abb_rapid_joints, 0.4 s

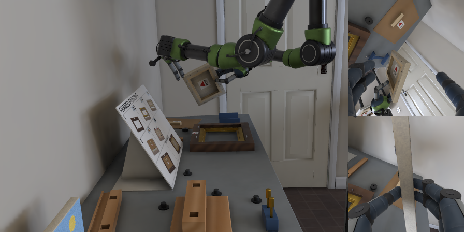R joints 43 -11 105 57 -98 -10, 493 -337 233, 93 18 -33, 33 -82 47, 11, tips 0 -13 143, 12 16 147, -12 16 147. L joints -18 23 76 74 -46 137, 642 -144 312, 6 -77 -63, 66 -45 61, 100, tips 0 59 145, 12 -58 146, -12 -58 147. Torso joints 835. Base. Camera 123 1278 476, 34 -91 -24, -94 -33 -6
T_ROB_R: MoveAbsJ [43.2,-10.7,105.2,56.5,-97.9,-10.2], vmax, fine, tool0;
T_ROB_R: g_MoveTo 11.2;
T_ROB_R: Set_thumb [0.0,-12.7,142.5];
T_ROB_R: Set_index [11.5,15.6,146.7];
T_ROB_R: Set_middle [-11.5,15.6,146.6];
T_ROB_L: MoveAbsJ [-17.8,22.7,76.2,73.6,-46.0,136.5], vmax, fine, tool0;
T_ROB_L: g_MoveTo 99.8;
T_ROB_L: Set_thumb [0.0,59.2,145.4];
T_ROB_L: Set_index [11.5,-57.6,146.2];
T_ROB_L: Set_middle [-11.5,-57.9,146.8];
Set_torso [835.4];
Set_base [0.0,0.0,0.0];

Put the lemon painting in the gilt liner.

T_ROB_R: MoveAbsJ [33.6,-4.4,99.6,74.0,-95.6,26.0], vmax, fine, tool0;
T_ROB_R: g_MoveTo 0.0;
T_ROB_R: Set_thumb [0.0,10.3,130.5];
T_ROB_R: Set_index [11.5,-9.4,133.7];
T_ROB_R: Set_middle [-11.5,-9.4,133.6];
T_ROB_L: MoveAbsJ [-17.8,22.6,76.3,73.6,-46.1,136.4], vmax, fine, tool0;
T_ROB_L: Set_thumb [0.0,58.8,145.3];
T_ROB_L: Set_index [11.5,-57.9,146.2];
T_ROB_L: Set_middle [-11.5,-57.7,146.3];
Set_base [-0.2,0.0,0.0];
